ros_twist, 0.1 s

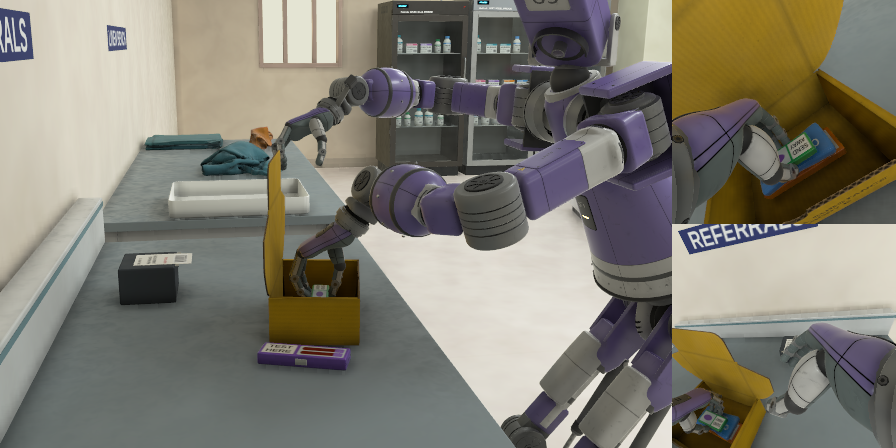R 563 -241 1069, 9 66 -74, 99 -10 4, 59, tips 15 10 125, 21 84 126, 4 84 125, -13 84 121. L 558 0 859, 0 0 -100, -98 21 0, 28, tips 16 -24 124, 21 -67 125, 4 -67 124, -12 -66 122. Base. Camera 729 1326 1311, -15 -96 -24, -99 15 0

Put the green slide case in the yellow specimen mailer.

right_twist: {linear: {x: 0.078, y: 0.044, z: -0.135}, angular: {x: 0.44, y: 0.02, z: -0.09}}
right_gripper: {position: 0.052}
right_thumb: {thumb_x: -0.001, thumb_y: 0.069, thumb_z: 0.001}
right_index: {index_x: 0.001, index_y: -0.046, index_z: 0.000}
right_middle: {middle_x: 0.000, middle_y: -0.046, middle_z: 0.000}
right_ring: {ring_x: 0.000, ring_y: -0.064, ring_z: 0.000}
left_twist: {linear: {x: 0.000, y: 0.000, z: 0.000}, angular: {x: 0.00, y: 0.00, z: 0.00}}
left_gripper: {position: 0.013}
left_thumb: {thumb_x: -0.008, thumb_y: 0.071, thumb_z: 0.011}
left_index: {index_x: 0.007, index_y: -0.037, index_z: 0.011}
left_middle: {middle_x: -0.002, middle_y: -0.017, middle_z: -0.003}
left_ring: {ring_x: 0.000, ring_y: 0.000, ring_z: 0.000}
cmd_vel: {linear: {x: 0.000, y: 0.000}, angular: {z: 0.00}}
